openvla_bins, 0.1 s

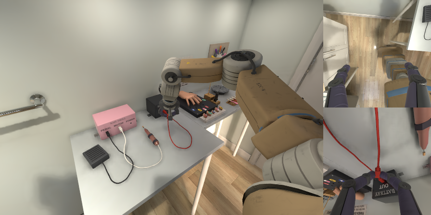R 35 42 723, 0 50 87, -100 -2 1, 7, tips 0 -11 145, 0 13 146. L -408 143 70, 0 85 53, 74 -35 57, 126, tips 0 75 146, 0 -74 147. Base. Head -42 32. Camera 492, 0 -85 -53

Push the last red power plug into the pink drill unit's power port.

114 130 124 128 116 121 0 128 127 128 128 130 129 128 128 128 128 128 128 255 128 128 128 128 128 128 128 128 128 128 128
